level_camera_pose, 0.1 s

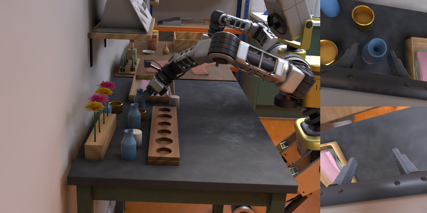R 239 440 1895, -17 99 1, 98 17 -2, 80. L -60 510 1505, -66 74 11, 15 -1 99, 64. Base. Camera 1352, 1 33 94, 100 -3 0
R560610724483599501598517498080 L485627626434574511515499599064 B500500500

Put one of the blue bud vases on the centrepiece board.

L484628626434574511515499599064
